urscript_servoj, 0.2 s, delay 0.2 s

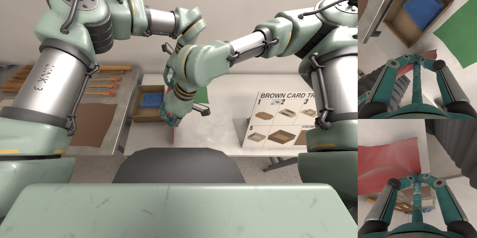R joints 105 19 -98 129 114 -73 -5, 336 33 1039, 0 31 -95, -71 67 22, 1, tips 0 -7 147, 7 5 147, -9 5 147. L joints 108 0 -114 70 -109 112 13, 544 34 1039, 0 32 -95, 97 -24 -8, 3, tips 0 6 147, 9 -7 148, -10 -7 145. Torso joints 399. Base. Head 0 57. Camera 97 -1 1421, 54 0 -84, 0 -100 0
servoj([1.8365, 0.3393, -1.7051, 2.2463, 1.9838, -1.2762, -0.0919]) # right
rq_move(253) # right
set_thumb([0.000, -0.007, 0.147]) # right
set_index([0.007, 0.005, 0.147]) # right
set_middle([-0.009, 0.005, 0.147]) # right
servoj([1.8833, 0.0019, -1.9834, 1.2277, -1.9061, 1.9521, 0.2279]) # left
rq_move(249) # left
set_thumb([0.000, 0.006, 0.147]) # left
set_index([0.009, -0.007, 0.148]) # left
set_middle([-0.010, -0.007, 0.145]) # left
set_torso([0.399])
set_base([0.000, 0.000, 0.0000])
set_head([-0.0015, 0.9940])

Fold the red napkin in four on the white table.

servoj([1.7995, 0.4404, -1.7378, 2.3136, 1.9356, -1.2828, -0.1218]) # right
rq_move(245) # right
set_thumb([0.000, 0.008, 0.138]) # right
set_index([-0.012, -0.007, 0.135]) # right
set_middle([0.010, -0.006, 0.135]) # right
servoj([1.8374, -0.0958, -1.9870, 1.1212, -1.9059, 1.9468, 0.2308]) # left
rq_move(253) # left
set_thumb([0.000, -0.011, 0.138]) # left
set_index([-0.010, 0.006, 0.135]) # left
set_middle([0.003, 0.001, 0.137]) # left
set_base([0.000, 0.000, -0.0004])
